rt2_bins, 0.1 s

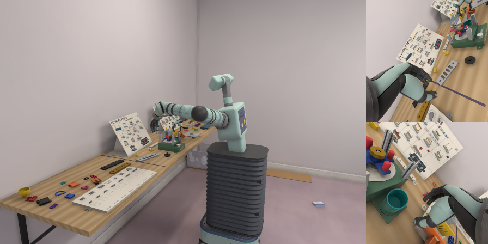R 552 -164 110, 0 0 -100, 98 17 0, 42, tips 13 12 105, 20 66 105, 5 67 105. L 465 388 251, 0 0 -100, -88 48 0, 23, tips 12 -22 105, 20 -57 105, 6 -57 105. Base. Camera -335 1812 687, 38 -90 -22, -92 -39 1

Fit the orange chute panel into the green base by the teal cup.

0 130 110 131 127 129 122 173 128 129 128 128 131 128 128 128 128 128 128 128 128 128 128 183 128 128 128 128 128 128 128 128 128 128 128 128
